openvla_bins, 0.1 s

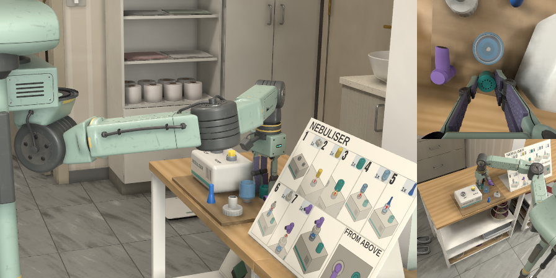R 149 125 1796, -2 97 26, -58 -22 78, 33. Camera 624, 2 -97 -26

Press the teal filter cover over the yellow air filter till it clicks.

128 120 126 128 128 128 45
